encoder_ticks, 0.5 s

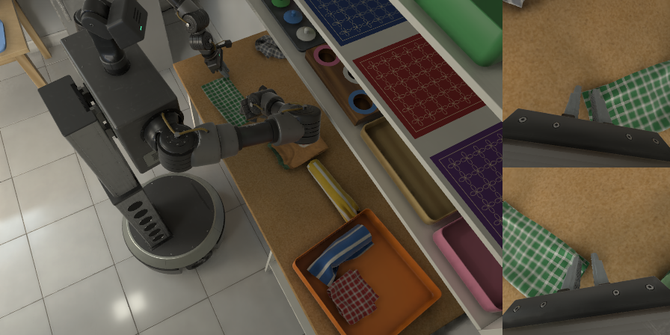R joints 82 19 -121 109 -33 -36 121, 492 -53 868, 37 34 -87, 68 -73 0, 20. L joints 79 40 -115 112 -36 -32 112, 506 196 868, 37 -26 -89, -57 -82 0, 20. Torso joints 816. Base. Camera -63 -752 2175, 27 35 -90, 82 -57 2
2980,2268,673,3288,1667,1633,3428,20,2952,2506,735,3322,1635,1683,3328,20,816,0,0,2048

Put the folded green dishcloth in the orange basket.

3054,2278,697,3366,1586,1648,3523,20,3030,2529,746,3400,1554,1701,3410,20,817,0,0,2048
